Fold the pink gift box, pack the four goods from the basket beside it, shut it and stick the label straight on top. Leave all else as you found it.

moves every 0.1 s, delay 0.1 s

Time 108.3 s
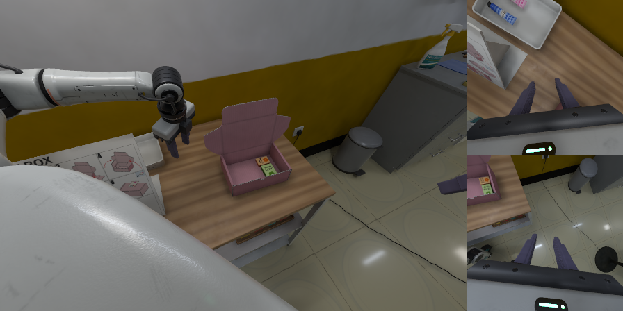C549 R616580297513594532599490491044e628526204 L454615359484597520541488591053e397539316 E532549

L461500537501487498500e493497493
L460502534501487498500e494497494
L457504530502486499500e494498494
L454507526502486499500
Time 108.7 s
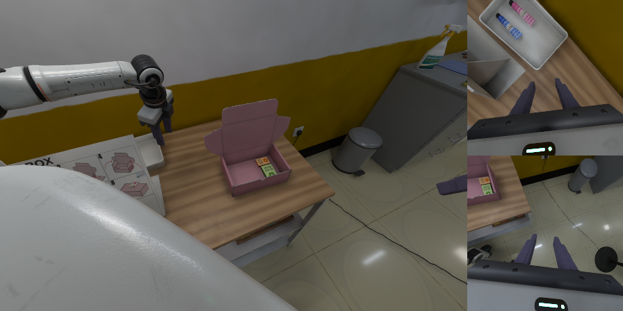C549 R616581297513594532599490491044e628526204 L436616374484597517520486597053e393539312 E532549

L452509521502486498500
L451511515502486498500
L450513509502486499500
L450515504501487499500
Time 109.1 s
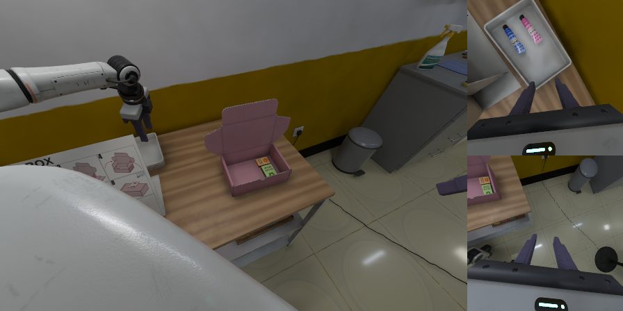C549 R616581297513594532599490491044e628526204 L411621383482597515495484599053e389539307 E532549

L449516499501487498500
L450518495502487498500
L451518493502487499500
L451518492501488499500
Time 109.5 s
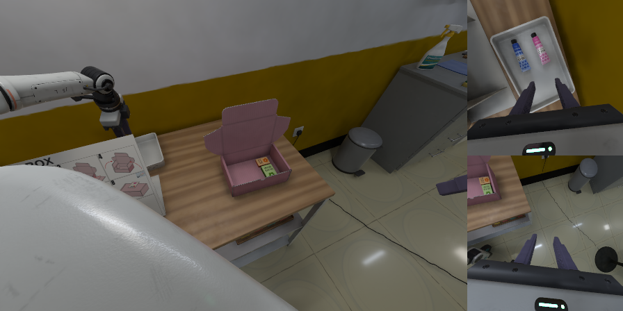C549 R616581297513594532599490491044e628526204 L392628381482598513478483596053e386539304 E532549

L451518492501488498500
L453518492501488498500
L459516493501489499500
L473510496501493500500
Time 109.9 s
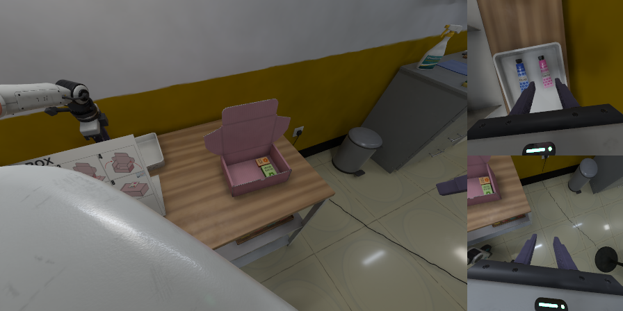C549 R616581297513594532599490491044e628526204 L369637377483598511458483589053e385540302 E532549

L488504498
L496501499
hold
L500500500
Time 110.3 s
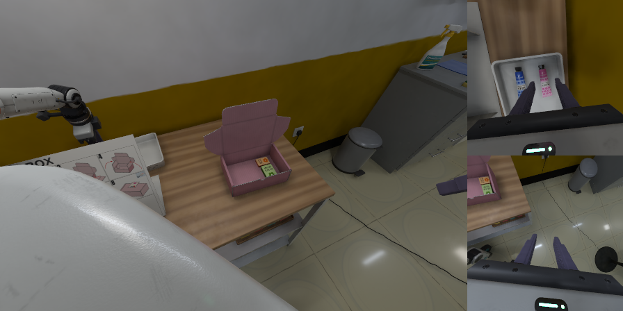C549 R616581297513594532599490491044e628526204 L365638377483598511456482588053e385540302 E532549

hold
L500502500500499500495
L499514500498499499500
L497527501497499498500
L496530503498499499500
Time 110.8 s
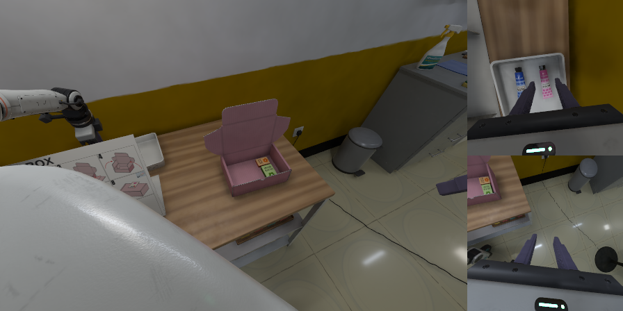C549 R616581297513594532599490491044e628526204 L365642377484598509455485588050e386541304 E532549

L496526502499499500495
L497521501
L497517501e511509509
L498510501
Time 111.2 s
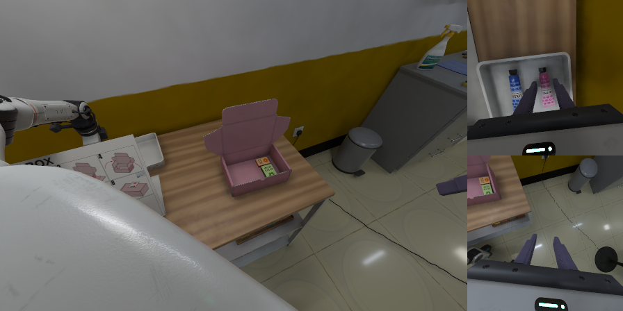C549 R616581297513594532599490491044e628526204 L363654377484599507454487588043e394549312 E532549

hold
hold
L500501501500500500495
hold
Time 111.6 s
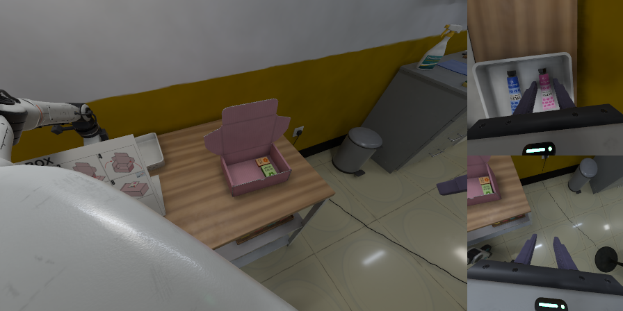C549 R616581297513594532599490491044e628526204 L363654378484599507454487588043e395549312 E532549

hold
hold
L500500500501500500495
hold
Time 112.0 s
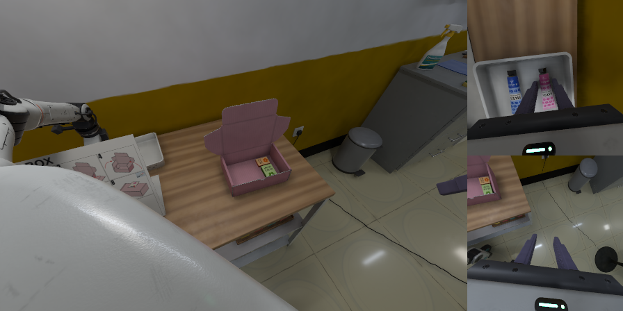C549 R616581297513594532599490491044e628526204 L363654378484599507454486588033e395549312 E532549

L499500500500500500495
hold
L500500500500500500495
hold
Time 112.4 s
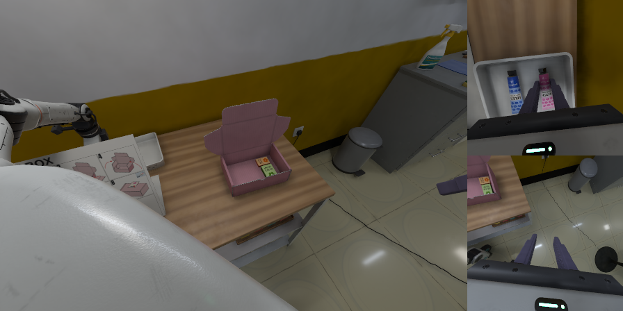C549 R616581297513594532599490491044e628526204 L363654378484599507454486588028e395549312 E532549

L500500500500500500495
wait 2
L503478498
L507457497
L516452497500500500500
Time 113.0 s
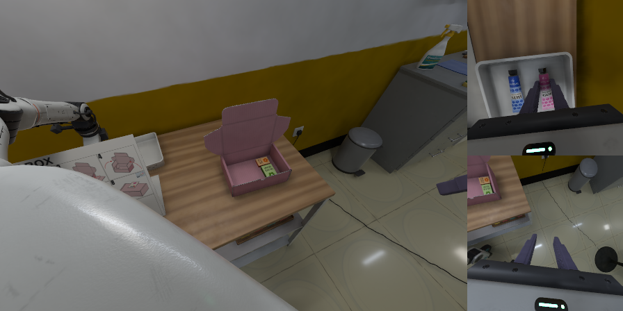C549 R616581297513594531599490491044e628526204 L364648377484598508454486588027e389543307 E532549

L526458498
L535466499500501500500
L542473499500502500500
L546476499
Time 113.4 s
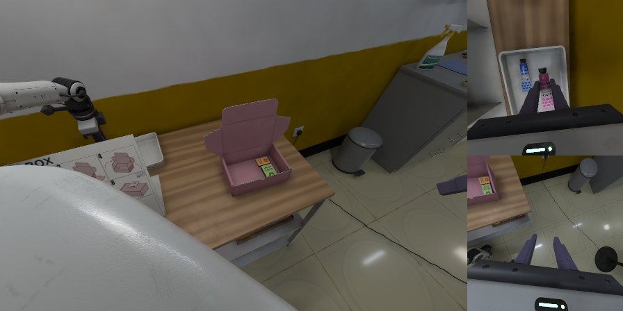C549 R616581297513594531599490491044e628526204 L374632377484598508455485588027e384539301 E532549

L547477499500501500500
L547478499
L547479497500501500500
L548482494500502500500
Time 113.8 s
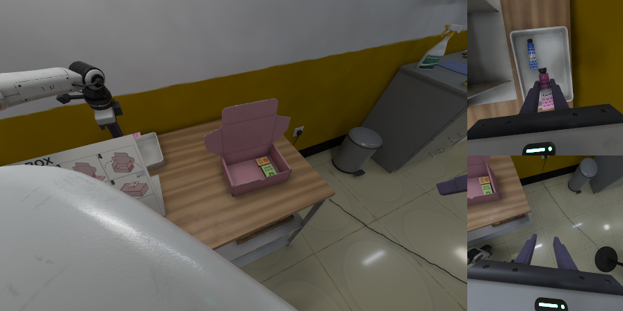C549 R616581297513594531599490491044e628526204 L397620376483598510457484589027e384538301 E532549

L548484492
L548487488500501500500
L548491484501502500500
L547495481
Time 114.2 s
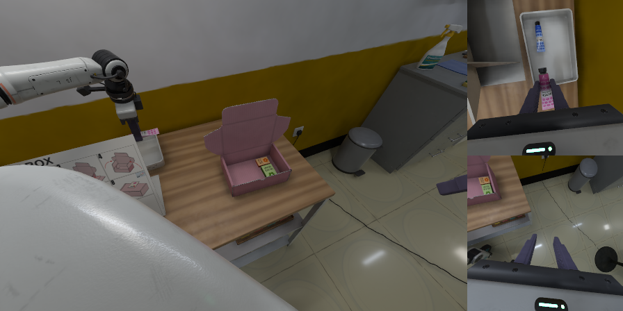C549 R616581297513594531599490491044e628526204 L418614372483598511459483589027e387538304 E532549

L546498478500501500500
L545501476500502500500
L544504474
L543507472500501499500e513500515
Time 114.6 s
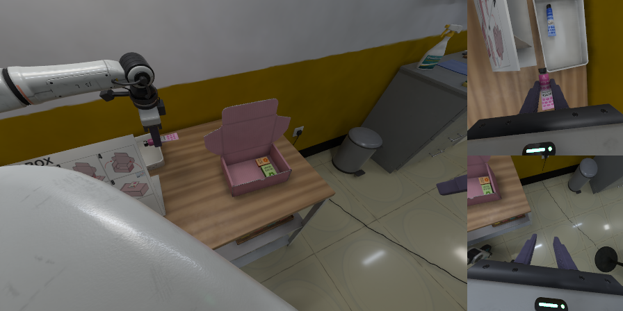C549 R616581297513594531599490491044e628526204 L436613363483598513461481590027e390539308 E532549

L542509471500502500500e516500517
L543509474e522501521
L544510477500501500500
L547510483500502500500
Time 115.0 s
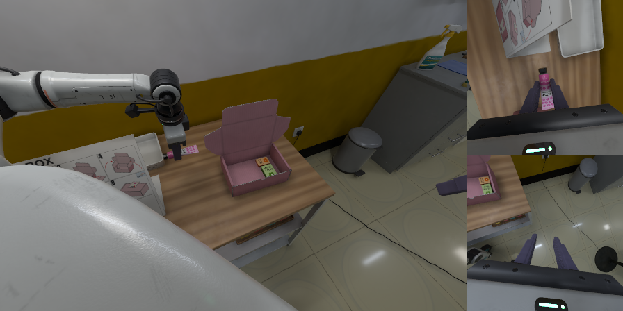C549 R616581297513594531599490491044e628526204 L458617350483597514463480591027e401540319 E532549

L549510489501502500500
L549509497
L549508505501502499500
L547508515
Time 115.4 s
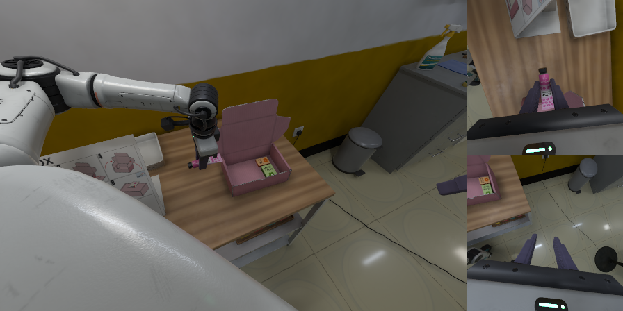C549 R616581297513594531599490491044e628526204 L480622347482597515465479591027e420544329 E532549

L545507523501502500500
L544507527
L542508528501502499500
L536515525
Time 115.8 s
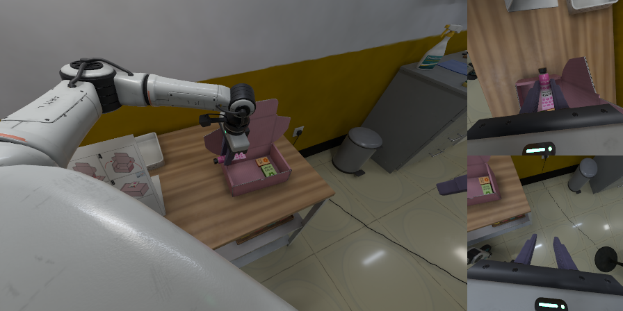C549 R616581297513594531599490491044e628526204 L500625356482597516467479592027e441547334 E532549

L529520521502501499500
L516515513
hold
L499500501
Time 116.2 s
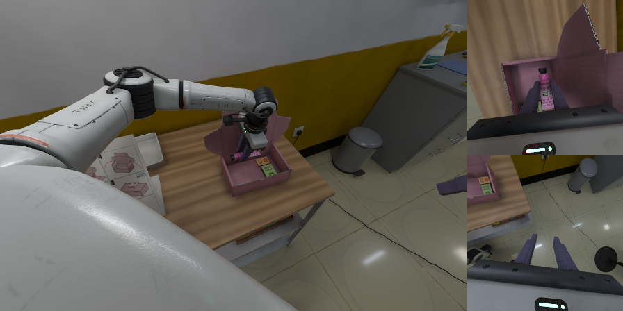C549 R616581297513594531599490491044e628526204 L510631364483597517468478592027e450550334 E532549

hold
L500503501
L500518501
L499535500
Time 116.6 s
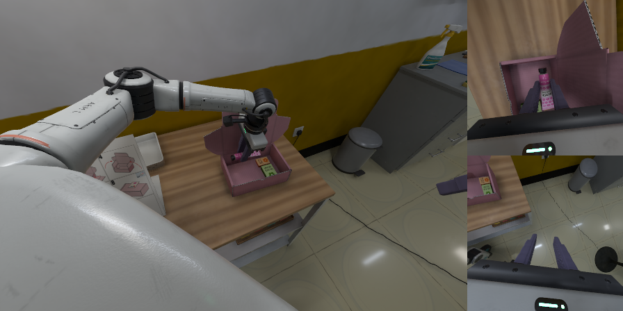C549 R616581297513594532599490491044e628526204 L510632364483597518468478592027e450550334 E532549

L500542499
L500541500e510516496
L500531500
L500521500500501500510
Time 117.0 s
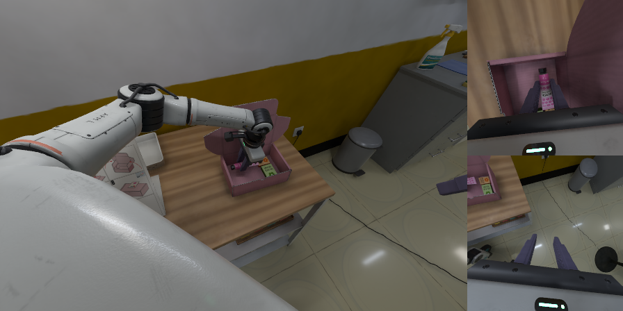C549 R616581297513594531599490491044e628526204 L510651364483597517468478592027e455558332 E532549

L500510500500501500509
L500503500
hold
hold
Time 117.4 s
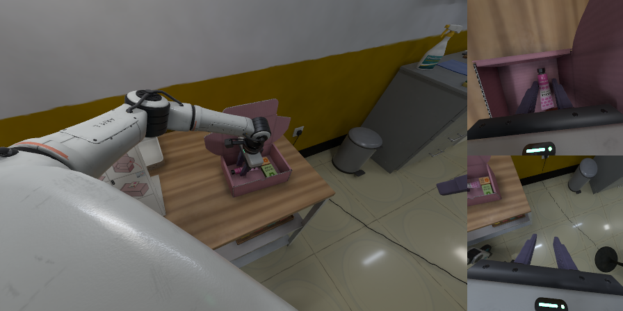C549 R616581297513594532599490491044e628526204 L510654364483597518469478592037e455560331 E532549

hold
hold
hold
L500478499
L500455499
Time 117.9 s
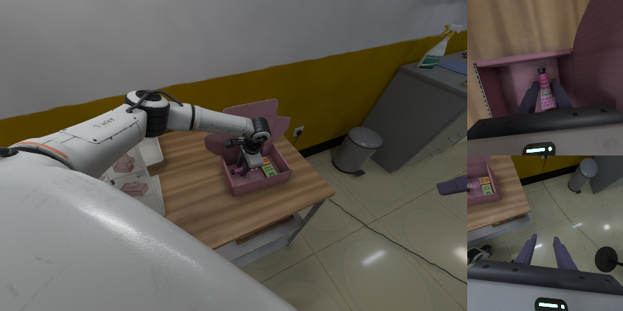C549 R616581297513594531599490491044e628526204 L510653364483597517469478593036e454558332 E532549

L498445499
L493449496499499500505
L479463488498499500500
L464478479498499500509
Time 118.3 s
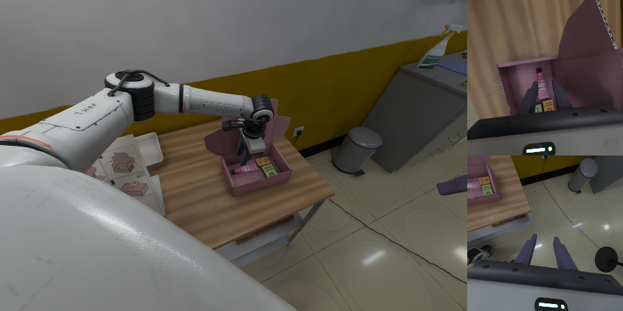C549 R616581297513594532599490491044e628526204 L508631362484597517469478592036e445548334 E532549

L456487475497499499500
L453491475496498499505
L451493479496498500500
L450492485496499500500
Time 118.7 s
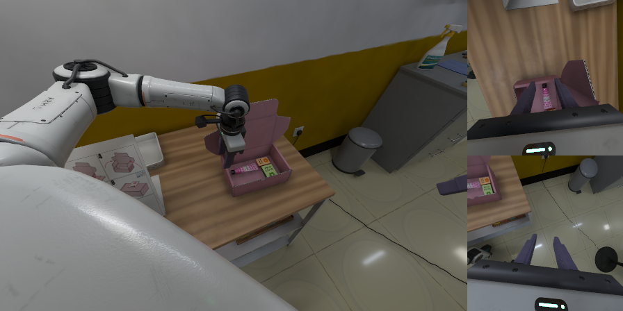C549 R616581297512594532599490491044e628526204 L488625352485598513467482593050e423545330 E532549

L449490494496499499500
L449489503496498499500
L450489512496498500500
L453488519496499500503
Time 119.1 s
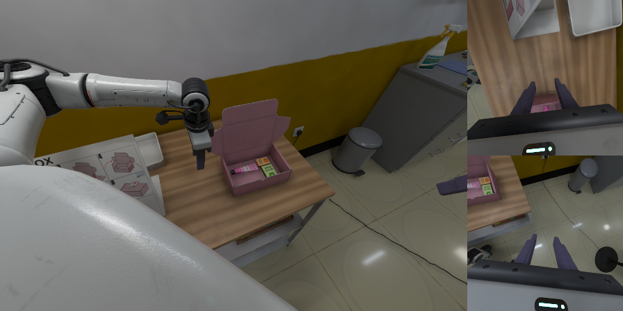C549 R616581297513594532599490491044e628526204 L466621351487599508465488593050e403541320 E532549

L455488525497499499500
L456489527497499499500
L456491526497499500500
L455495524498499500500
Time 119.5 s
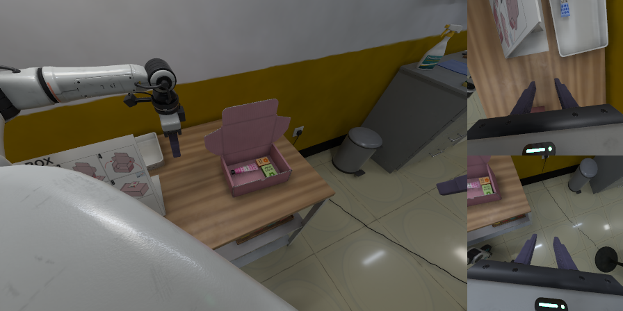C549 R616581297513594532599490491044e628526204 L446615361489599503463493593053e394539313 E532549

L452499520498499500500
L450503515497499499500
L449508509497498499500
L449512504498498499500
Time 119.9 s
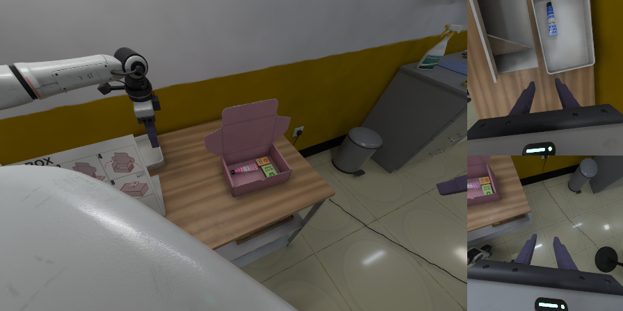C549 R616581297513594532599490491044e628526204 L427615369490599499462497592053e391539309 E532549

L450516499498499500500
L451519495498499500500
L452520493498499499500
L453521491497499499500
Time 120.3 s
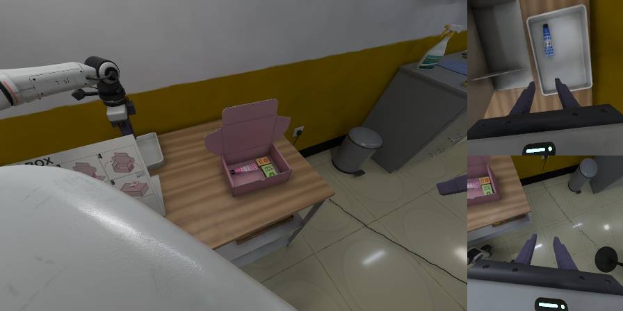C549 R616581297513594532599490491044e628526204 L405622369491599494460502592053e386538303 E532549

L453522490497499499500
L454522490498499499500
L456521489498499500500
L460519491498499500500
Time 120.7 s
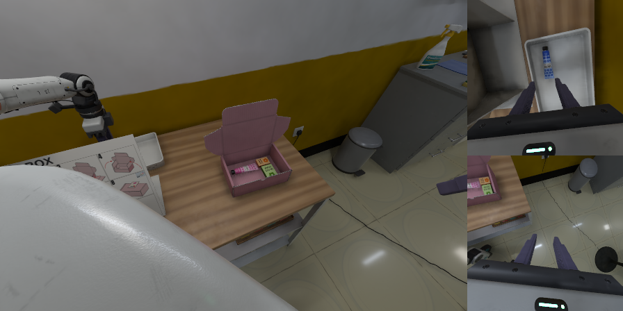C549 R616581297513594532599490491044e628526204 L381633364494599489458507591053e384539301 E532549

L474512495
L489506498
L497502499
hold
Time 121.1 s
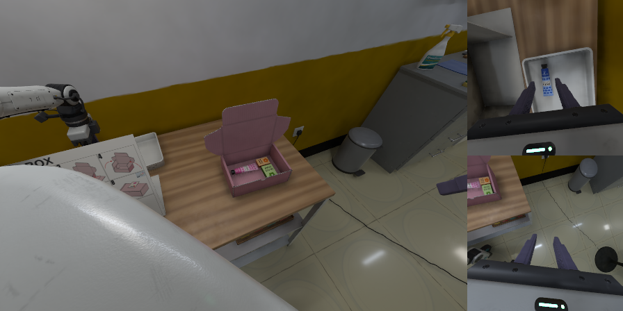C549 R616581297513594532599490491044e628526204 L372638361494599488458509590053e385540302 E532549

hold
L499514499500500500495
L497528497
L497530496
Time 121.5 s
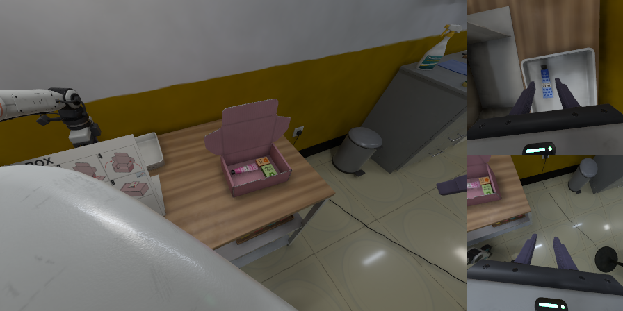C549 R616581297513594532599490491044e628526204 L371644361494599488458509590053e387542304 E532549

L498526497
L499522498500500500495
L499517498
L499510499
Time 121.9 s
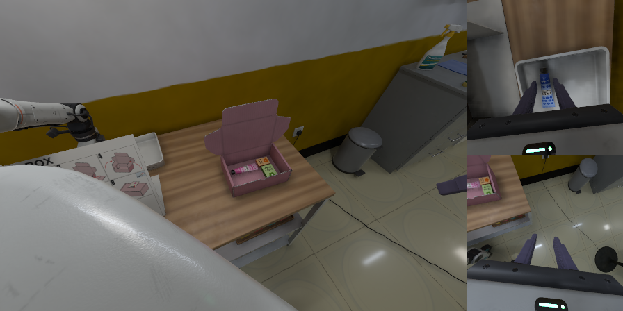C549 R616581297513594532599490491044e628526204 L371653360494599487458509590043e389545307 E532549

hold
hold
L500500500500500500495
hold
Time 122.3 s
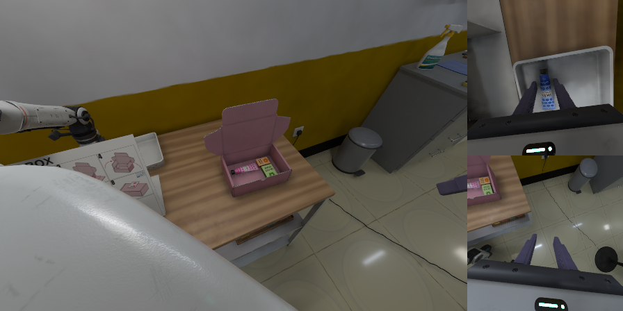C549 R616581297513594532599490491044e628526204 L370655360494599488458509590038e390546307 E532549

L500500500500500500495
hold
L500500500500500500495
hold
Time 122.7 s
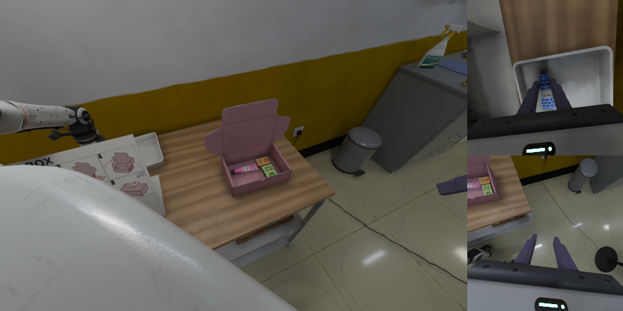C549 R616581297513594531599490491044e628526204 L370655360494599488458509590028e390546307 E532549

L500500499500500500495
hold
L500500500500500500495
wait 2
L501477502
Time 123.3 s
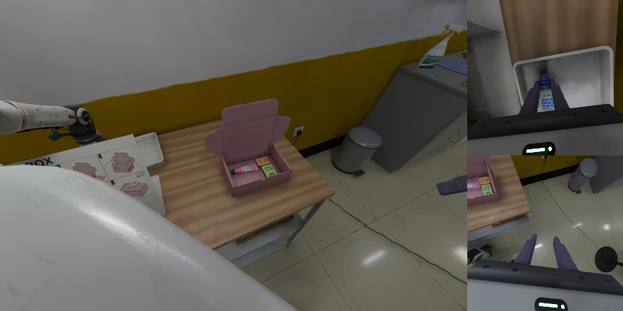C549 R616581297513594532599490491044e628526204 L370655359494599488458509590027e390546307 E532549

L504455505
L514451506
L526459506500500500500
L537468507
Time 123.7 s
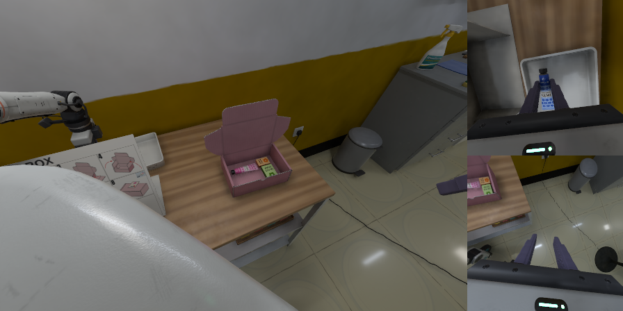C549 R616581297513594532599490491044e628526204 L375638362494599488458508590027e384539301 E532549

L545476508500501500500
L548480508
L549480508501501500500
L550481508
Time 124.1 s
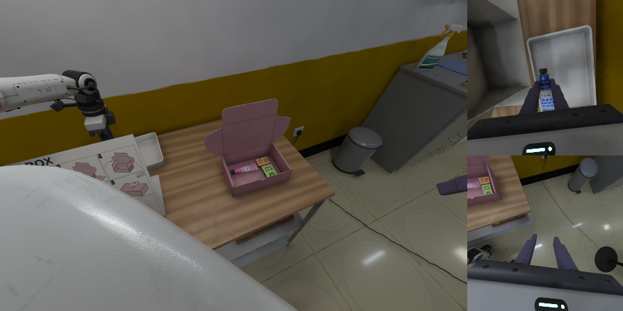C549 R616581297513594531599490491044e628526204 L394627365493599489459507591027e385538302 E532549

L550481506500501500500
L550483503500501500500
L550486499501501500500
L550489494
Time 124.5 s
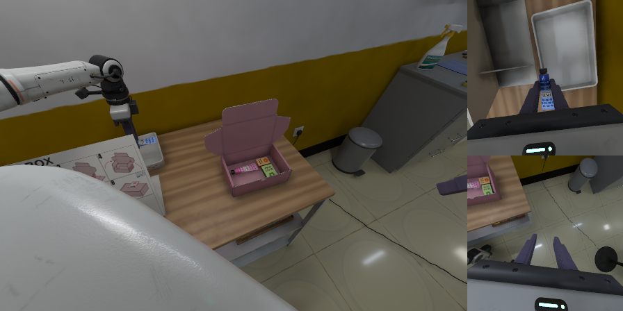C549 R616581297513594531599490491044e628526204 L417619367492599491460506592027e389540307 E532549

L551492490500502500500
L549497484500502500500e510500512
L547501478
L544505473501501499500
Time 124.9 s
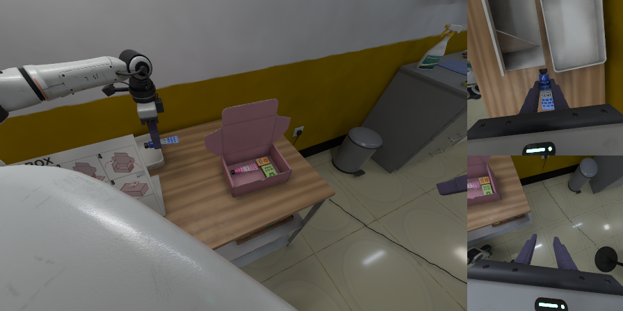C549 R616581297513594531599490491044e628526204 L436616363491599492462504592027e393540312 E532549

L542509469
L542510470500501500500
L544510474500501500500
L547509480500501500500
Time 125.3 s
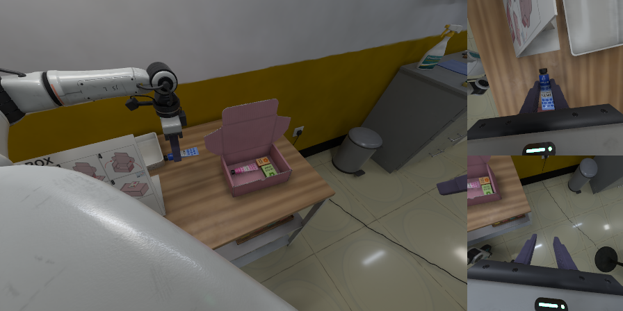C549 R616581297513594531599490491044e628526204 L458620349491599494463503593027e400543318 E532549

L550509485501501500500e533508522
L551507492e540507523
L552506498501501499500e543507521
L552505504
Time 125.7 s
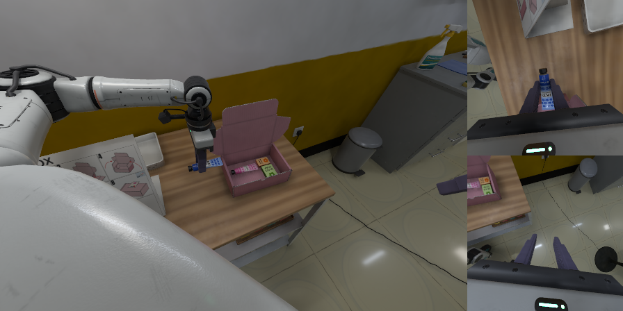C549 R616581297513594531599490491044e628526204 L480623343490599495465502593027e418547328 E532549

L551504509501501500500
L551503511501502500500
L551505511
L545512510
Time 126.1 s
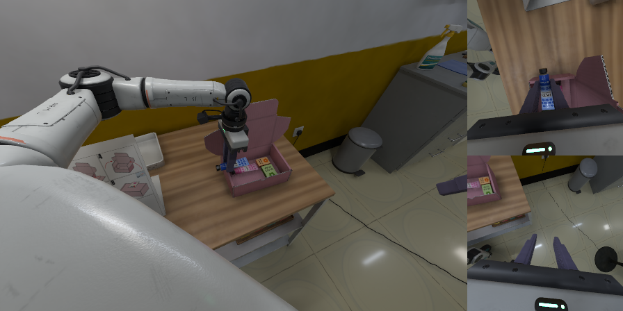C549 R616581297513594531599490491044e628526204 L500625346490599495466501594027e434549333 E532549

L536519509502501499500
L519514506
L505505502
hold
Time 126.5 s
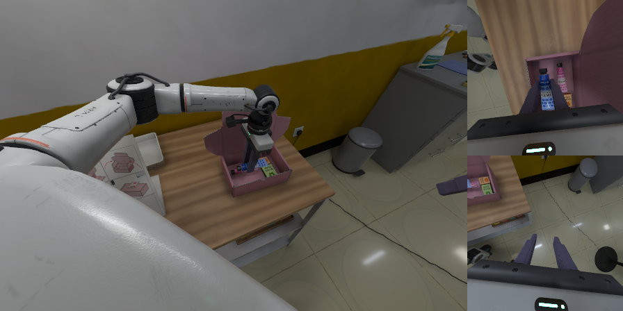C549 R616581297513594531599490491044e628526204 L516631350490599496467500594027e450553333 E532549

hold
hold
hold
L500520500
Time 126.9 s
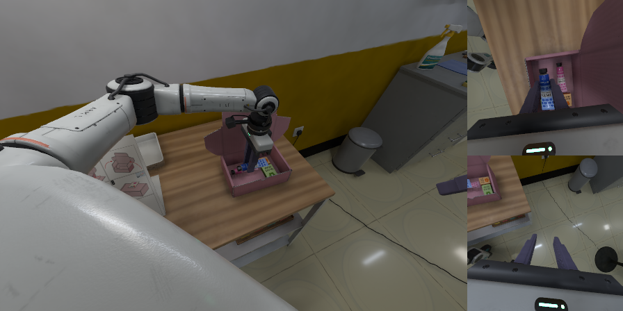C549 R616581297513594532599490491044e628526204 L516631350491599497467500595027e450553333 E532549

L500539500
L500545500
L500541501
L500532500
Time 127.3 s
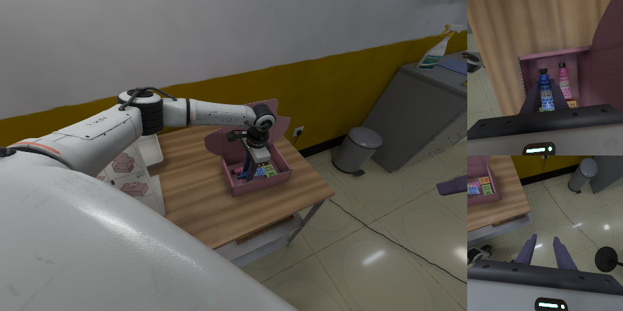C549 R616581297513594531599490491044e628526204 L515647350490599496467500594027e452559332 E532549

L500521500500500500510
L500510500500500500509
L501503500
L500501500
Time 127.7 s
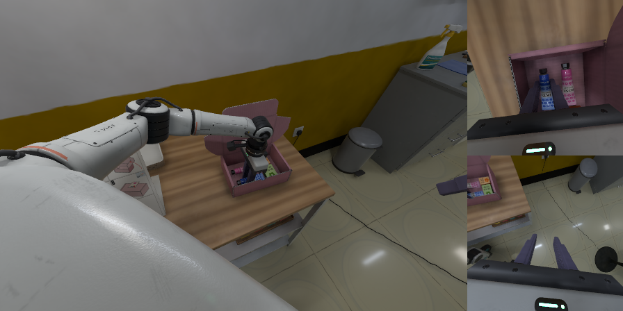C549 R616581297513594532599490491044e628526204 L516655350490599496467500595027e455564330 E532549

hold
hold
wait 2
L500477500
L500454500
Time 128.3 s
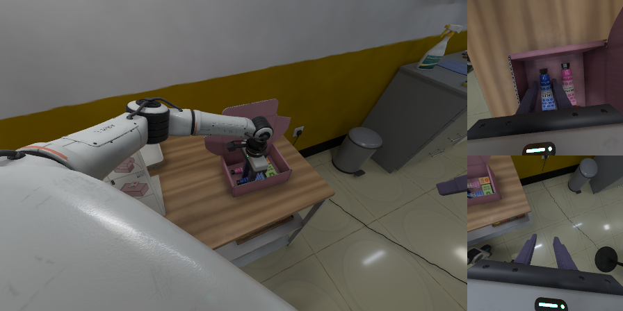C549 R616581297513594531599490491044e628526204 L515654350490599496467500595036e454562331 E532549

L501445499
L501447498500501500500
L504452495500506500500
L508457491499512499503
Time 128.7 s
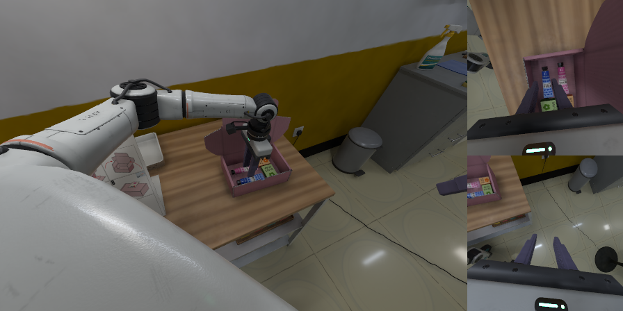C549 R616581297513594532599490491044e628526204 L516633350491600497468500595036e450554333 E532549

L511460489499516498500
L512462488499518498505
L513463487500518498500
L513463486500518497500
